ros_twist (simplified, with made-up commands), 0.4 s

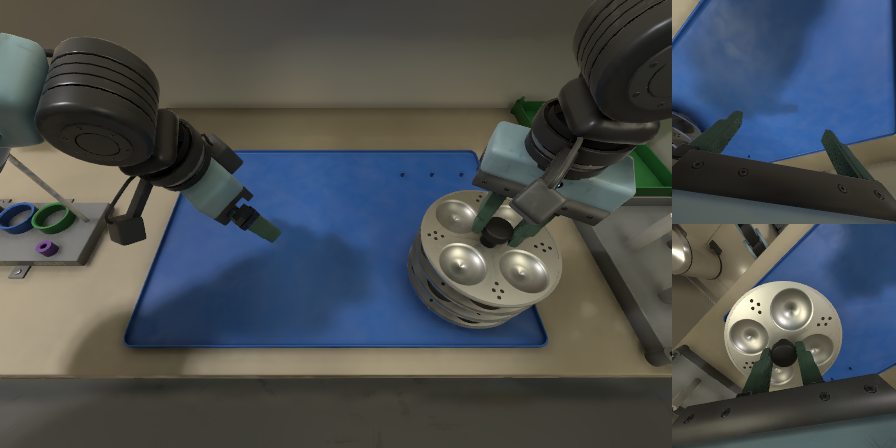R 385 -195 148, 1 0 -100, 46 89 0, 32. L 445 130 110, 24 -24 -94, 70 71 0, 110. Base. Head 0 56. Camera 190 0 443, 56 0 -83, 0 -100 0

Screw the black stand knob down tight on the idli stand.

right_twist: {linear: {x: 0.002, y: 0.001, z: 0.002}, angular: {x: 0.01, y: 0.01, z: -0.92}}
right_gripper: {position: 0.020}
left_twist: {linear: {x: 0.000, y: 0.000, z: 0.000}, angular: {x: 0.00, y: 0.00, z: 0.00}}
left_gripper: {position: 0.110}
cmd_vel: {linear: {x: 0.000, y: 0.000}, angular: {z: 0.000}}
head: {pan: 0.00, tilt: 0.00}
